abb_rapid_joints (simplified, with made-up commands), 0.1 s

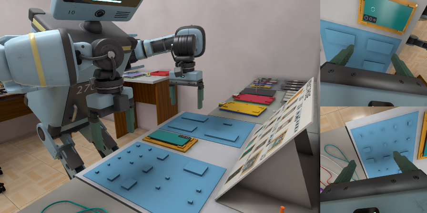R joints 130 52 -92 116 95 -91 65, 468 -229 865, 0 0 -100, 0 100 0, 100. L joints 135 27 -98 102 -81 86 -16, 500 95 868, 0 2 -100, -100 -1 0, 100. Torso joints 308. Base. Camera 855 -558 1098, -56 77 -31, 82 58 -5
T_ROB_R: MoveAbsJ [130.0,51.6,-92.3,116.3,95.0,-90.5,64.7], v10, fine, tool0;
T_ROB_R: g_MoveTo 99.5;
T_ROB_L: MoveAbsJ [134.9,26.9,-98.4,101.7,-80.9,86.0,-16.0], v10, fine, tool0;
T_ROB_L: g_MoveTo 100.0;
Set_torso [307.9];
Set_base [0.0,0.0,0.0];

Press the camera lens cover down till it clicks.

Stop;
